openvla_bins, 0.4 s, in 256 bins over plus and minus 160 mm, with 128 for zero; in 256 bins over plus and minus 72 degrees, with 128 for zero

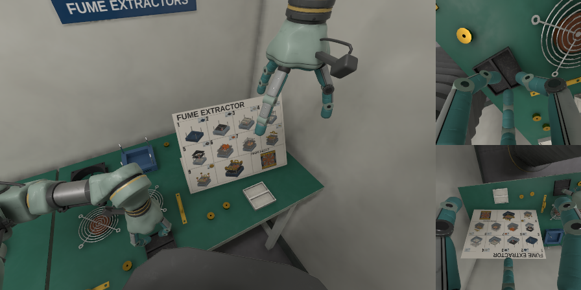R 126 -73 385, 0 72 70, -99 -12 12, 142, tips 0 -82 147, 71 41 147, -71 41 147. L -188 254 573, 0 72 69, -46 -61 64, 26, tips 0 21 146, 18 -11 147, -18 -11 147. Base. Head 9 44. Camera 648, 0 -72 -70

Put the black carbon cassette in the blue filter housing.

128 128 128 128 128 128 255 128 128 128 128 128 128 128 128 128 136 134 119 129 128 128 48 128 128 128 128 128 128 128 128 128 128 128 128 128 128
